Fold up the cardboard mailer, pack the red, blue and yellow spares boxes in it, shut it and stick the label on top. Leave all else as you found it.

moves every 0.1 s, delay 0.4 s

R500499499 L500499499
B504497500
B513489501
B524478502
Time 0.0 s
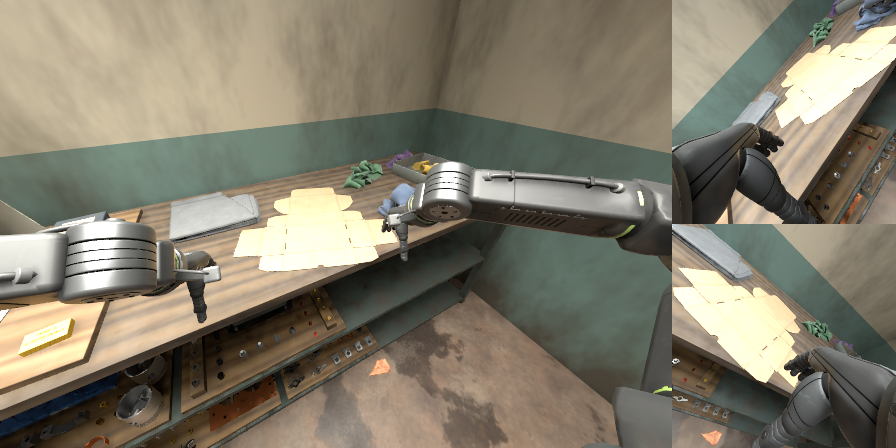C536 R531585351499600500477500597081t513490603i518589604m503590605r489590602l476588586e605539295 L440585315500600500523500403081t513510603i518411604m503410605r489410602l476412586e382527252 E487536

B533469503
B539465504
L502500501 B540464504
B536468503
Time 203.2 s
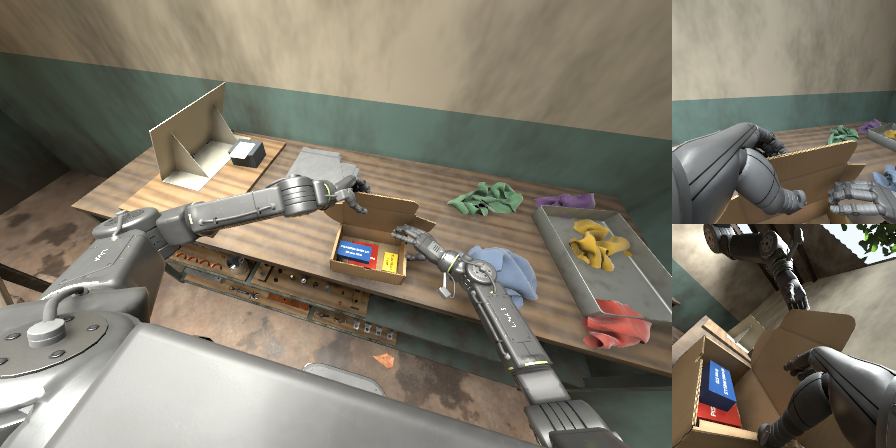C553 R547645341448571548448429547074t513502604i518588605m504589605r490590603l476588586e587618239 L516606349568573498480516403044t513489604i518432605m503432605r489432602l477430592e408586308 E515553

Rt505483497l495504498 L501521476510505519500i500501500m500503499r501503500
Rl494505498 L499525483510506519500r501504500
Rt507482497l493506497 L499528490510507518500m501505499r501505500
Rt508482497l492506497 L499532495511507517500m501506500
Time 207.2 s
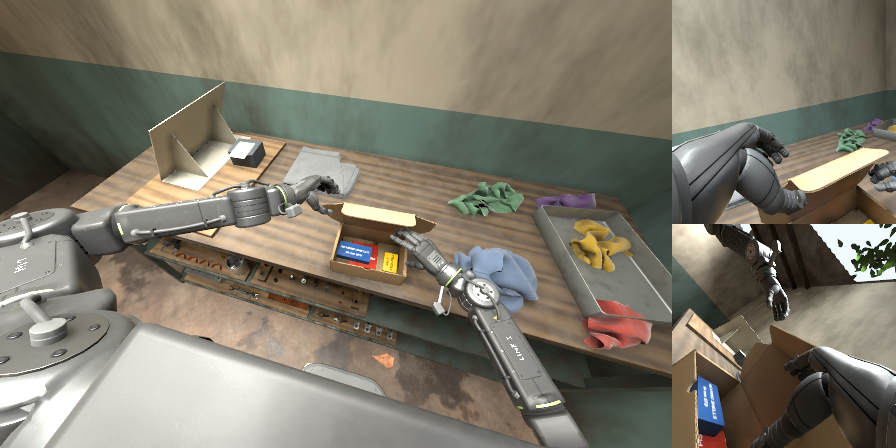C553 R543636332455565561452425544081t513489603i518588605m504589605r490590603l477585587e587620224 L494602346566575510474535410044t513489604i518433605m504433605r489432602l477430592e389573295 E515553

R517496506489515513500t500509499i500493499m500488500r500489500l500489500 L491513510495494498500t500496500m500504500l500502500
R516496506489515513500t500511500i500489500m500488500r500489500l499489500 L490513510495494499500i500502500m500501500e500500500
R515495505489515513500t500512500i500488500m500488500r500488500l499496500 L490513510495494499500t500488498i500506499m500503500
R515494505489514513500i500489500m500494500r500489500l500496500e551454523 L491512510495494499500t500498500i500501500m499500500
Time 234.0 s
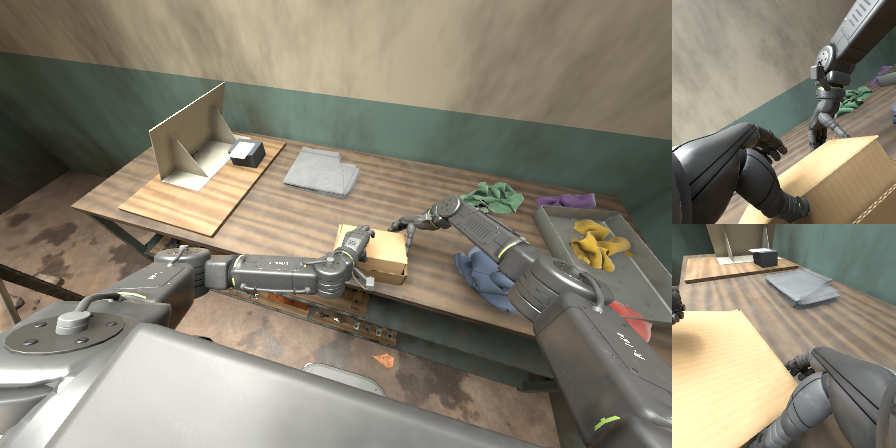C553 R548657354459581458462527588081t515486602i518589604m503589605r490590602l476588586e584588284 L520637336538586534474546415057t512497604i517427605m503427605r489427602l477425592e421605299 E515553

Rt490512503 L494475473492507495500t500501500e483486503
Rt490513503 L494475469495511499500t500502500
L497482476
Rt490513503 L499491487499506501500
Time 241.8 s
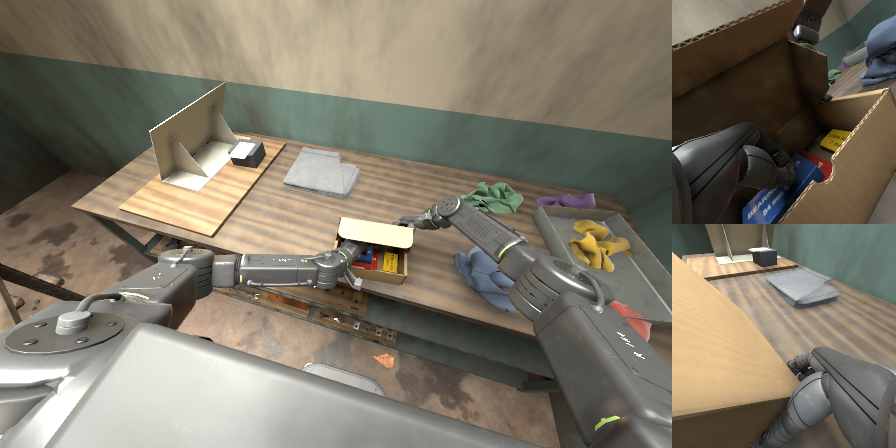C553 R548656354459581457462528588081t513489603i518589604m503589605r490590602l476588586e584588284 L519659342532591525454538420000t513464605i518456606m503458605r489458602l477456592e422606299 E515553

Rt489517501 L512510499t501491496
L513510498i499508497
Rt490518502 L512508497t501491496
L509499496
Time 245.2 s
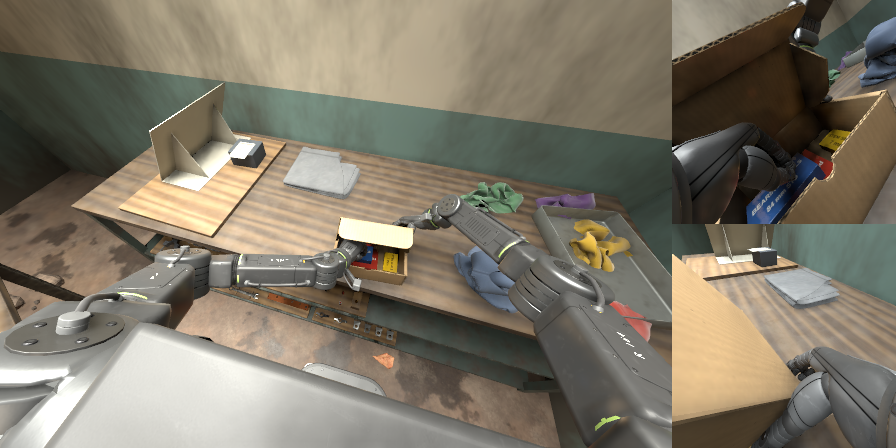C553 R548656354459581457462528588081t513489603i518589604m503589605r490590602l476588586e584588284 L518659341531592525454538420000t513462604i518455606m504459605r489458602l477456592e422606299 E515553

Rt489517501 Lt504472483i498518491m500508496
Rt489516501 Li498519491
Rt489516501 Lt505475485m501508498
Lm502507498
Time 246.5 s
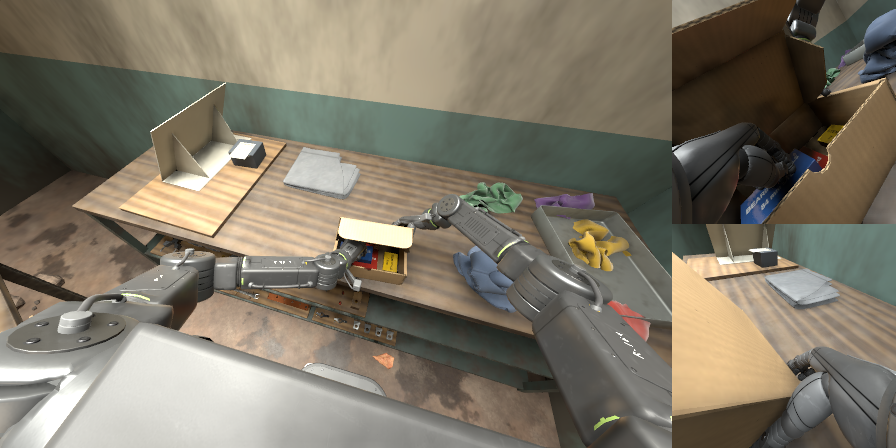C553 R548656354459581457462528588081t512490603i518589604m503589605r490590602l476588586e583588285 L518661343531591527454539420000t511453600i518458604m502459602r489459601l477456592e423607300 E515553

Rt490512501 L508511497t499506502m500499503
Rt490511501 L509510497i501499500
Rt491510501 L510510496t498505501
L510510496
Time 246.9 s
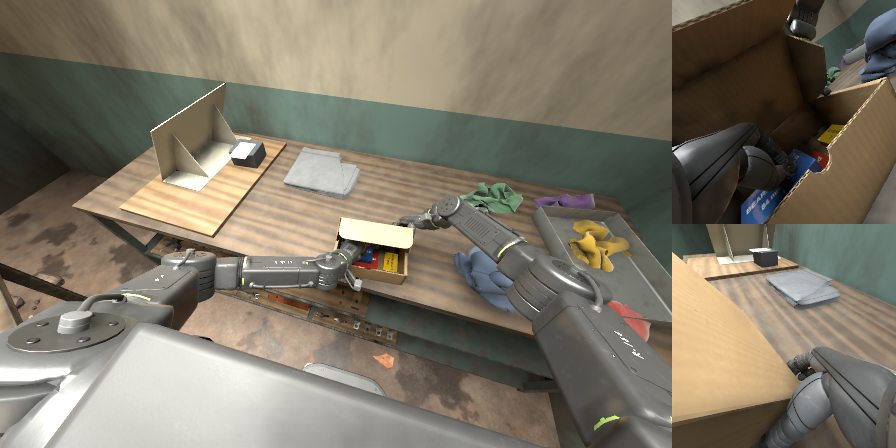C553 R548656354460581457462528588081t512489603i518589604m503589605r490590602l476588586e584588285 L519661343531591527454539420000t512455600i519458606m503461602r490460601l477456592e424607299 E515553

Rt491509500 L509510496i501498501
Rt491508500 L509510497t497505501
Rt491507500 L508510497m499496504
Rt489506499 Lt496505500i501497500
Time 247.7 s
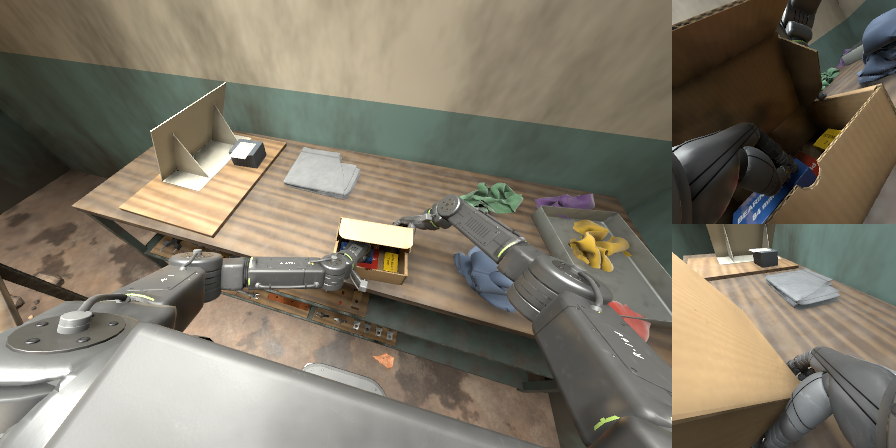C553 R548657354460581457462528588081t512489603i518589604m503589605r490590602l476588586e584588285 L522661342530591527454539420000t513457599i520459605m504463601r490460601l477456592e427608300 E515553

Rt490508501 Lt495505501i502495501
Rt490507501
Rt492507501 Lt495505501
Rt494506501
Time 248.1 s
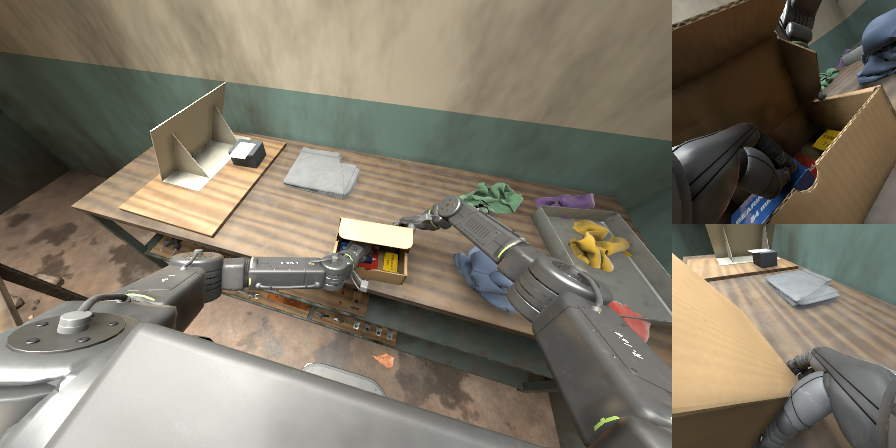C553 R548657354459581458462527589081t513488602i518589604m503589605r490590602l476588586e584589285 L522661342530591527454539420000t512458598i521459605m504464601r490460601l477456592e427608299 E515553

L502507497t495505501i503491503m499493505r500495502l499497501
Rt496506501 L500503496t494523505i503479504m497479508r498486504l497487502
Rt497506501 L498499497498498498500t494540504i502461501m498461507r497465504l497471500
L495495500497494497500t493548502i500464499m497456506r499461500l499466496
L492494503496489496500t497543500i499478498m501468499l502477495e497501498
L489497505495484495500t499537498i499488497m502485497r502487497l502489496e500503496
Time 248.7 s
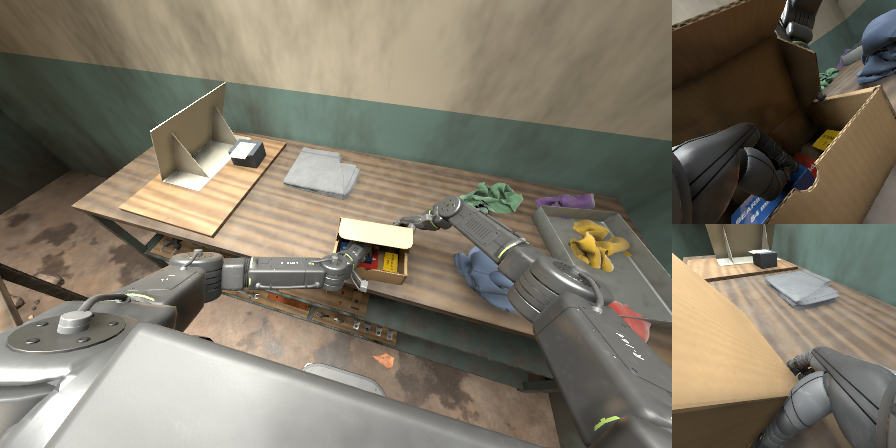C553 R548657354459581458462527589081t514488602i518589604m503589605r490590602l476588586e584589284 L522661342530592527454538420000t513458598i522456606m503463601r490458601l476454593e427608299 E515553

L490496507495482495500t502510499i497495498r502495499l502494497e503505494
L490497508494480495500t502498501l501497499e505507493
L492498506495483495500t503495502i497497499
L495499504497489497500l500499500
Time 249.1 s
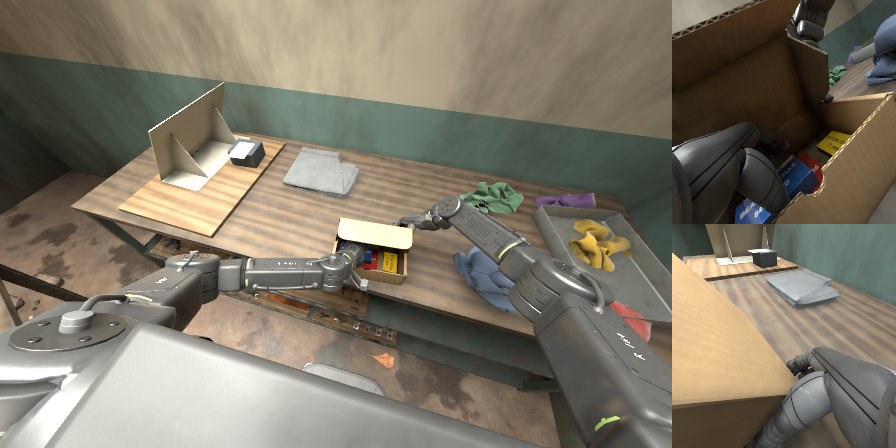C553 R548657354459581458462527588081t517487602i518589604m503589605r490590602l476588586e584588283 L520659342531591526464537414079t508509601i523418607m502417606r488417603l476420590e425608297 E515553

Lt502498501
Lt501500501
Lt501500501
Lm500501500
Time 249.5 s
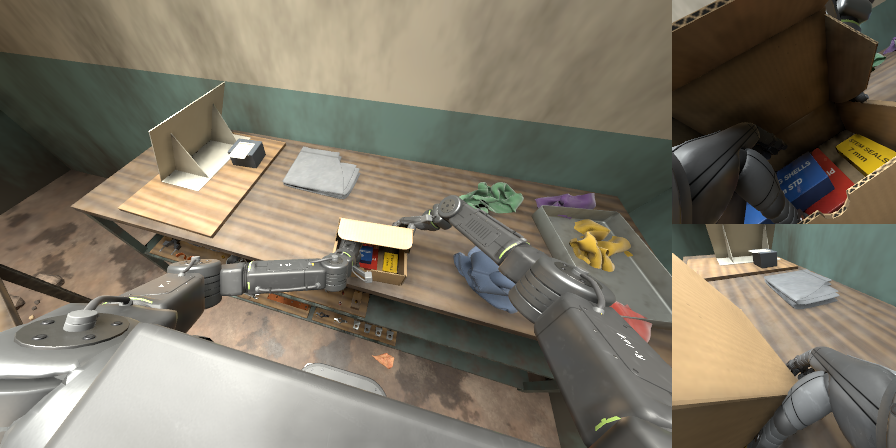C553 R548657353459581458462527588081t517487602i518589604m503589605r490590602l476588586e584588283 L517658344532591526484532407077t511507603i519418607m503415605r490415602l476416588e426611295 E515553

Lt501499501i499498499
hold
hold
hold
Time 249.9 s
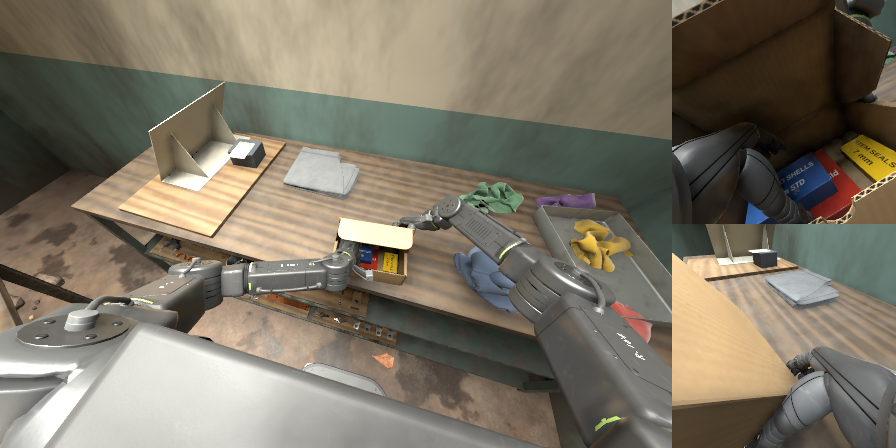C553 R548657353459581458462527588081t517487602i518589604m503589605r490590602l476588586e584588283 L517658344531591527485532407078t512507604i519418606m503415605r490415602l477416588e426611295 E515553

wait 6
L499501500
L499503501498500500500
L500505501497501501500
L500506502496501501500
L500506501496501502500
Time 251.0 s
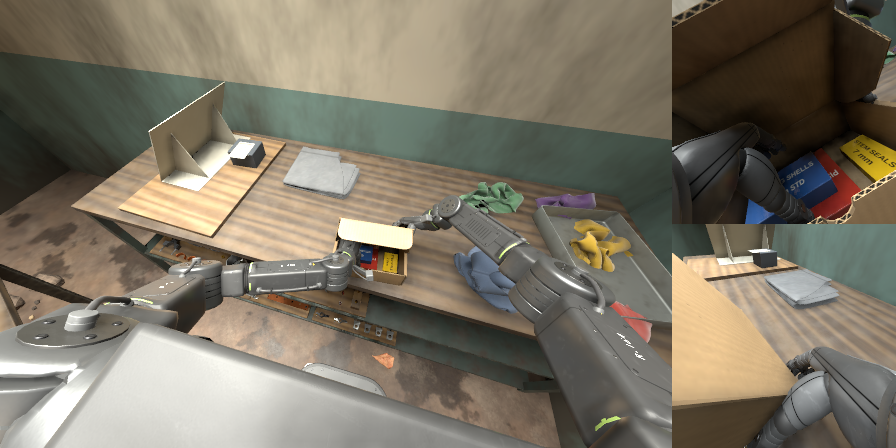C553 R548657353459581458462527588081t517487602i518589604m503589605r490590602l476588586e584589283 L517658344531591527485532407075t512506605i517420607m503416605r490415602l477416588e426611295 E515553

L500507501496501502500
L500507501496501501500
L500507501495502501500
L500507501495502501500
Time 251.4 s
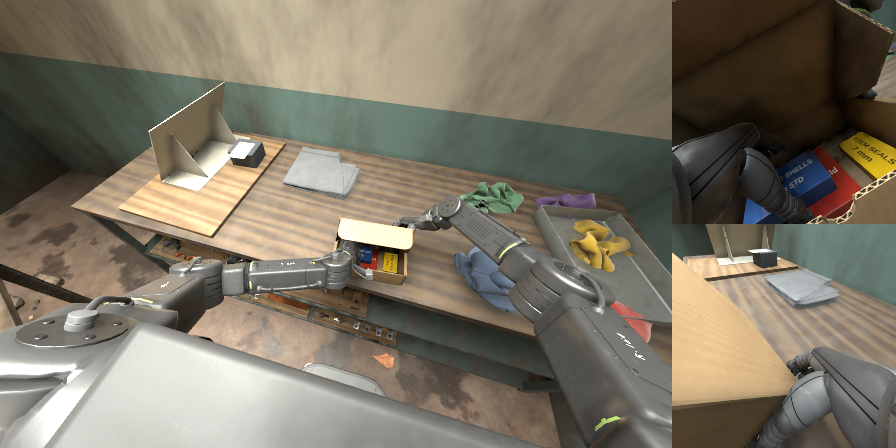C553 R548657353459581458462527588081t517487602i518589604m503589605r490590602l476588586e584589283 L517660345531592524485530406075t512506605i517420607m503416605r490415602l477416588e427610296 E515553

L500506500494502502500
L500505500495501501500
hold
L499502500
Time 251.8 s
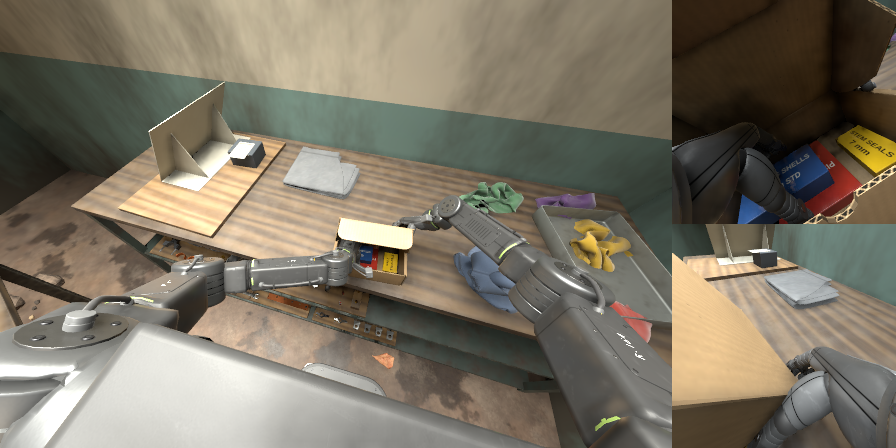C553 R548657353459581458462527588081t517487602i518589604m503589605r490590602l476588586e584588283 L517662345529594519483525405075t512506605i517420607m503416605r490415602l477416588e427610297 E515553

hold
hold
hold
hold
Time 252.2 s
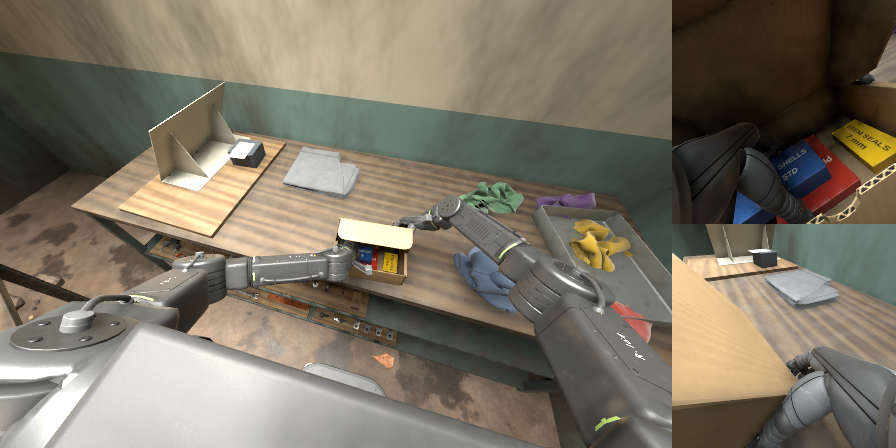C553 R548657353459581458462527588081t517487602i518589604m503589605r490590602l476588586e584589283 L517664345529595513481519404076t512506605i517420607m503416605r490415602l477416588e428609298 E515553

hold
hold
L499500499
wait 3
Lm500503500r500503500l500503502
Li500498499m500505500r500504500l500504502
Li500498499r500504500
Li500498499m500505500r500504500l500503501
Li500496499m500505500r500504500l500504502
Li500492498m500505500r500504500
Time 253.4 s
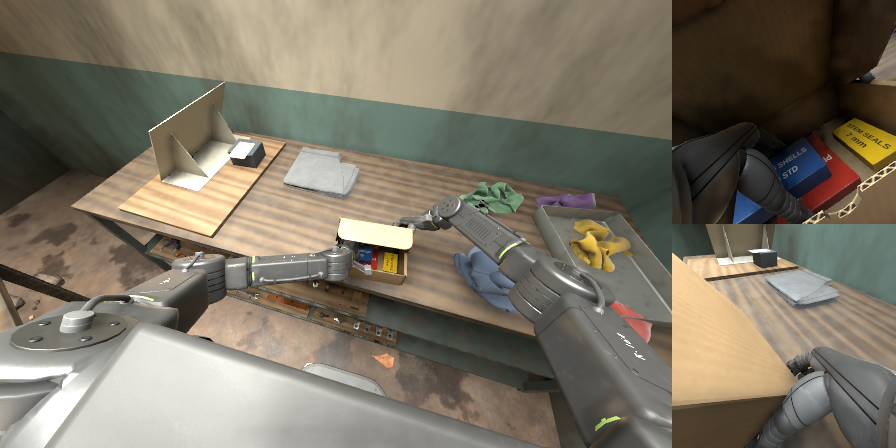C553 R548657353459581458462527588081t517487602i518589604m503589605r490590602l476588586e584589283 L516665345529595513481519404075t513506604i517420607m503416605r490416602l477417588e428609298 E515553

Lm500505500r500505500l500507501
Lt500499501m501500500r500501500l500504501
Lt500491502i500502501m500501500l500497499
Lt500483502i500508502m500502499
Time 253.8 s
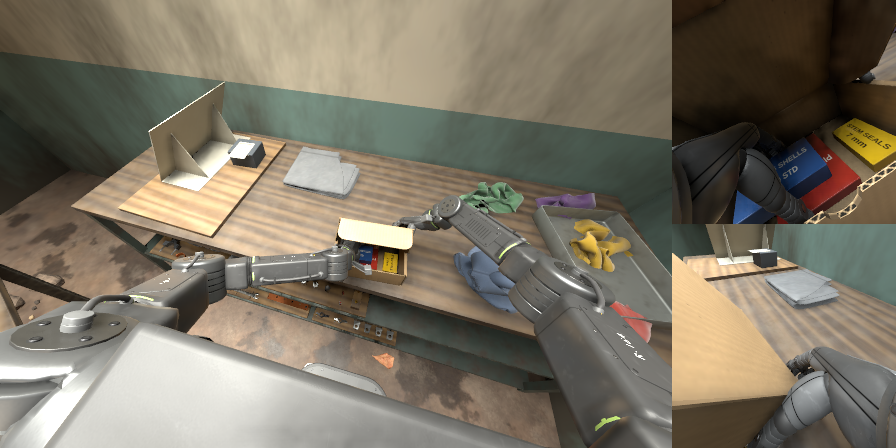C553 R548657353459581458462527588081t517487602i518589604m503589605r490590602l476588586e584589283 L516665345529595513481519404072t513506604i517420607m503424605r490422602l477423591e428609298 E515553

Lt500481502i500509502m500504499l500497499
Lt500490502i500502501m500502500
Lt500491500i500501500m500503500r500501500l500501501
Lt499493499i500501500m500503500
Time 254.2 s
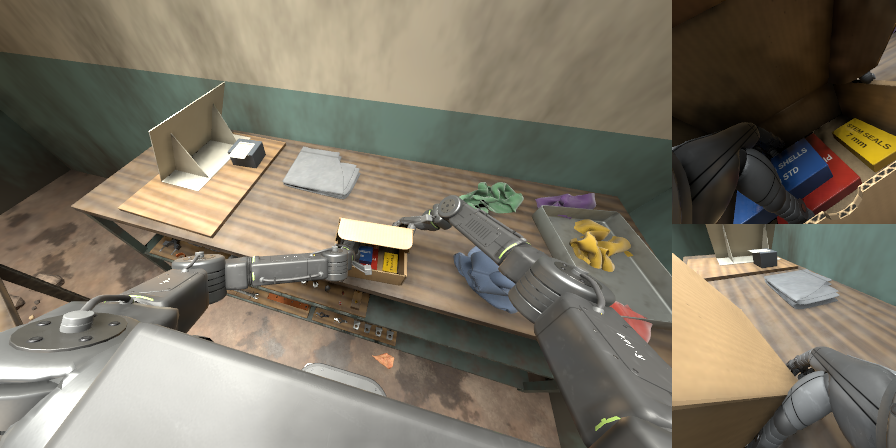C553 R548657353459581458462527588081t517487602i518589604m503589605r490590602l476588586e584589283 L516665345529595513481519404073t513505605i517414605m503425605r490424602l476425591e428609298 E515553

Lt499492500i500503501
Lt500490500m500503500l500501500
Lt500489500i500503501m500504500
Lt500487500i500503500
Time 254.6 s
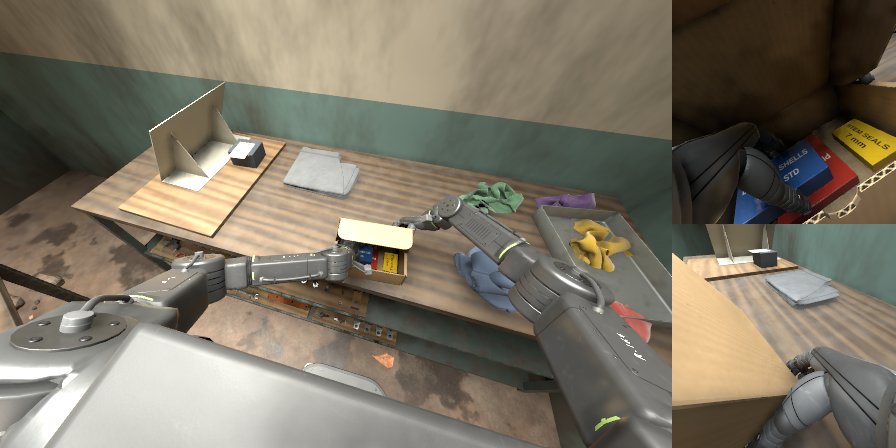C553 R548657354459581458462527588081t517487602i518589604m503589605r490590602l476588586e584589284 L516664345529595512481518404059t514495607i517420607m503427605r490424602l476422591e428609298 E515553

Lt500486499i500503500
Lt500485499i500503500m500505499r500501500l500499500
Lt500483499i500503500m500506499r500502500
Lt499483498i500505500m500507499
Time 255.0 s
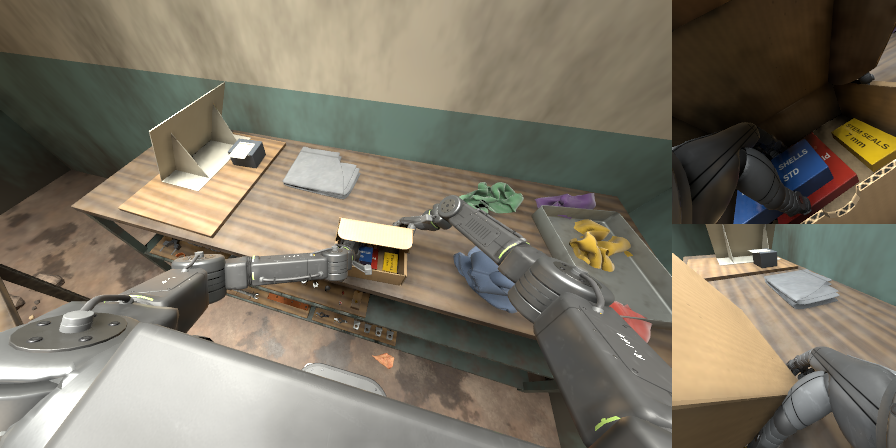C553 R548657354459581458462527588081t516487602i518589604m503589605r490590602l476588586e584589284 L516664345529595512481518404057t514495606i517423608m503427605r490425602l477426592e428609298 E515553

Lr500502500
hold
Lt500483498m500508499r500502500
Lt500482498i500505499m500509499
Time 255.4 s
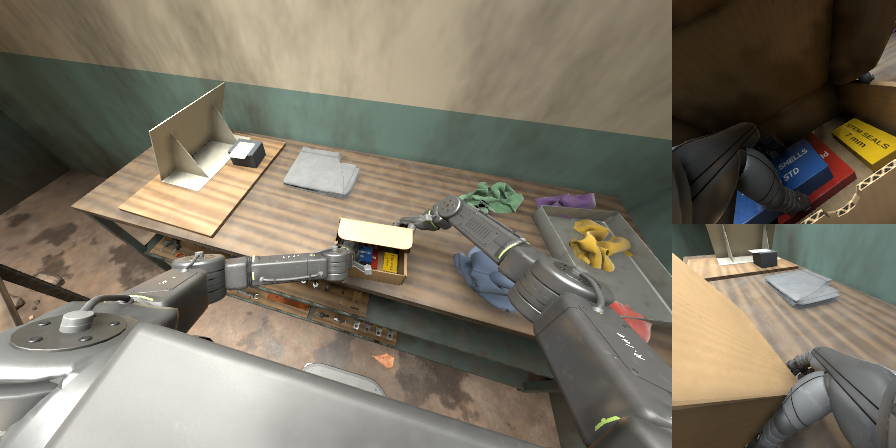C553 R548657354459581458462527588081t516487602i518589604m503589605r490590602l476588586e584589284 L516665345529595512481518404054t514493606i517426607m503428605r490426602l477426592e428609298 E515553

Lr500502500
Lt500481498r500502500
Lt500480497i500505500m501509499r500503500
L503499500m501510499
L506497500500500500500t499480497
L510497500
L512497499
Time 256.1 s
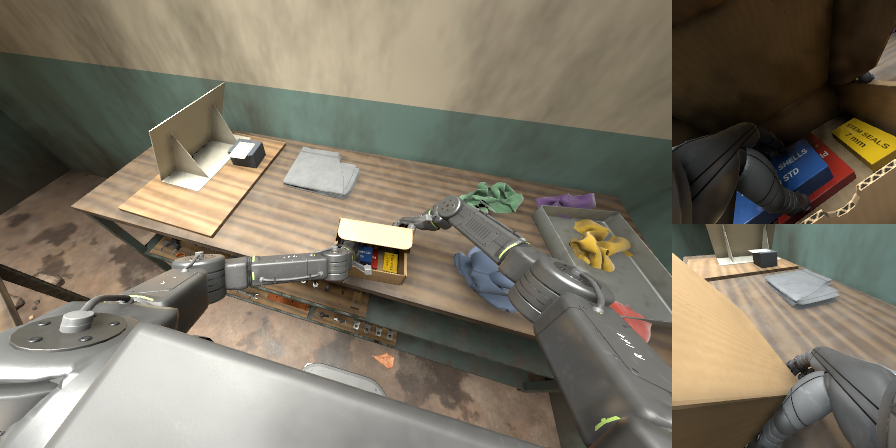C553 R548657354459581458462527588081t517487602i518589604m503589605r490590602l476588586e584589284 L516665345528595512481518404052t514493605i517427606m503429605r490428602l477425592e428609298 E515553

L513499498
L513500497
L509501497
Lt500478497i500508499m500512498e506499503
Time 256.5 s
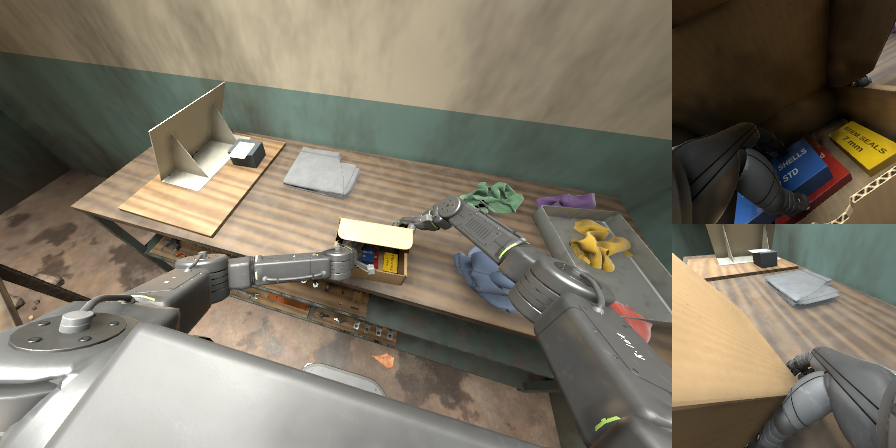C553 R548657353459581458462527588081t517487602i518589604m503589605r490590602l476588586e584589283 L519664345528595512481518404052t514493605i517428606m503429605r490429602l477425592e429609298 E515553

hold
hold
hold
Lt500481498i500506500m501511499
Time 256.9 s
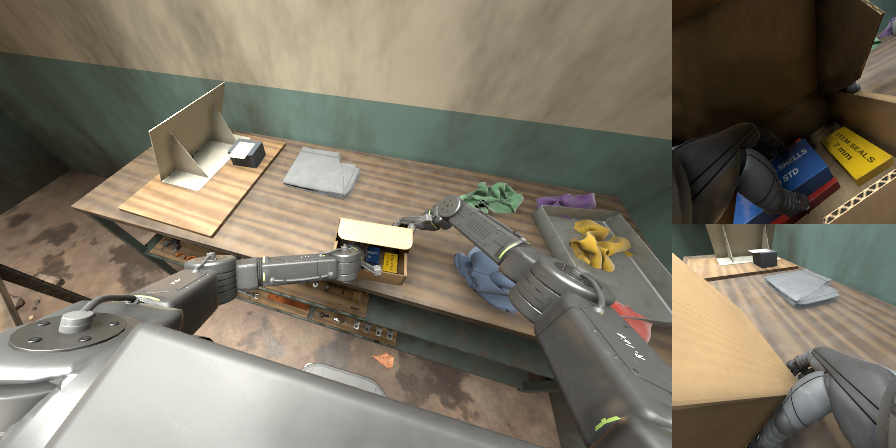C553 R548657353459581458462527588081t517487602i518589604m503589605r490590602l476588586e584588283 L523665344528595512481518404052t514492605i517427606m503429605r490428602l477425592e433610298 E515553

Lt500491500i500503500m500505500r500501500
Lt500501500i500499500m500499500r500499500
Li500499500l500499500
Lt500501500i500498500m500498500r500498500l500498499
Lt500502500i500498500m500498500r500497500l500497499
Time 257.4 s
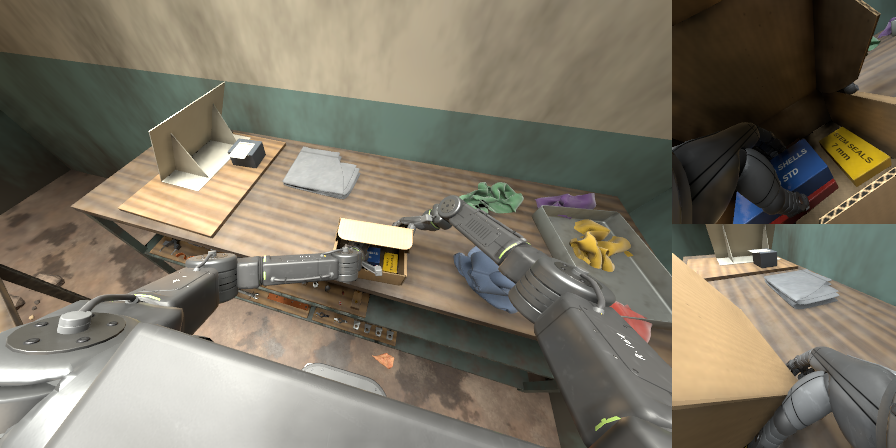C553 R548657353459581458462527588081t517487602i518589604m503589605r490590602l476588586e584589283 L523665344528595512481518404052t514493605i517428606m503429606r490428602l477425592e433610299 E515553

Lt500503500i500496500m500496500r500496500l500495498
Lt500503500i500498500l499496499
Lt500503500m500496500r500496500
Lt499502500i500499500
Ll500499500
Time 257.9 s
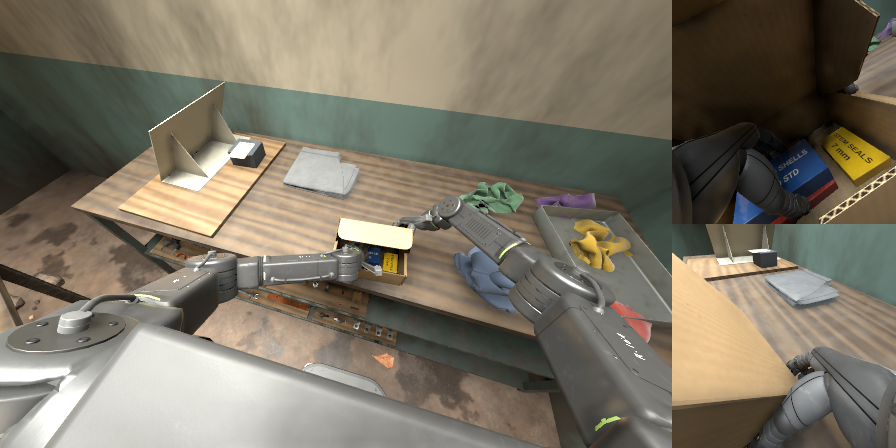C553 R548657353459581458462527588081t517487602i518589604m503589605r490590602l476588586e584589283 L523665344528595512481518404058t514496605i517425606m503426605r490426602l478424591e433610299 E515553

L499495499502500500500
L498489498504499499500
L497483497505499499500
L496481497506499498500
L497485497505499499500
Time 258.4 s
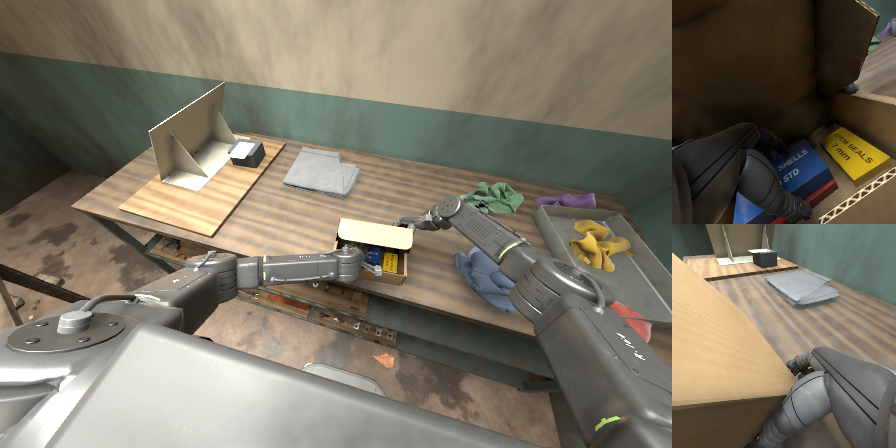C553 R548657353459581458462527588081t517487602i518589604m503589605r490590602l476588586e584589283 L523665344528595512481518404064t513499605i517423606m503422605r490421602l477421590e433610299 E515553

hold
L499497499
hold
hold
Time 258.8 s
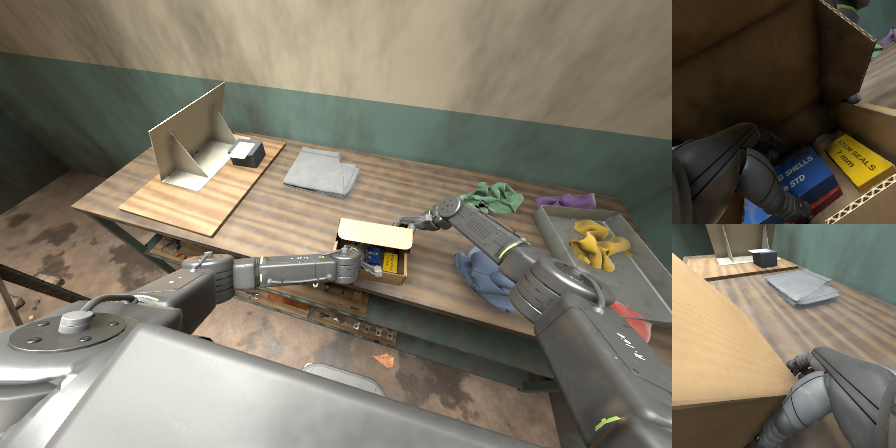C553 R548657353459581458462527588081t517487602i518589604m503589605r490590602l476588586e584589283 L522660344529594517482523404065t513499605i517422606m503422605r490421602l477422591e431610298 E515553

L498491499502504499500t500499500i500501500m500504500r500503500l500504501
L496482498505507498500t500493500i500507500m500509500r500509500l500505501
L495477495506510498500t500499500i500499500m501500500r500505500l499502501
R498504498 L494478491505510498500t500488500i500505500m500502500r500504500l499500500
L494483484503509498500t500499499i500501499m500504499r500502500l499501499e481490502
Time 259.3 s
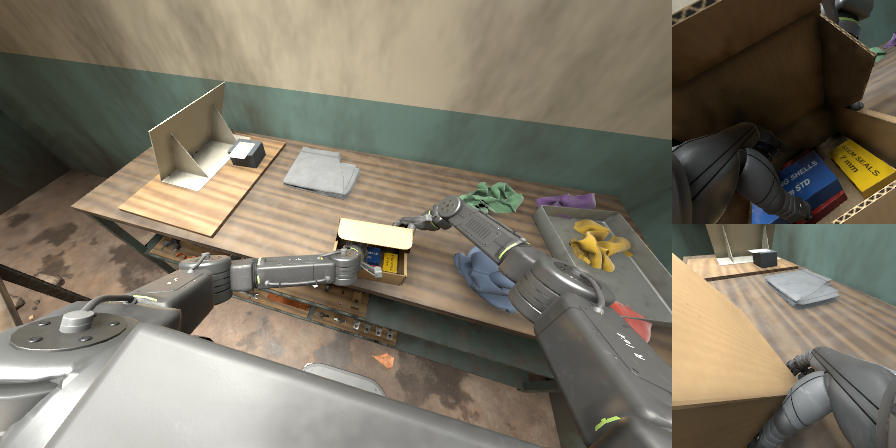C553 R548657353459581458462527588081t517487602i518589604m503589605r490590602l476588586e584589283 L522658344529593520483526405065t513499605i517422606m503422605r490421602l477422591e431610298 E515553

L494488479502508499500t500499499i500506499m500505499r500503500
L493492476501506499500t500499500m500504500
L493494475501505500500t500493500i500503500
L494494474t501481498i500508500m500505500
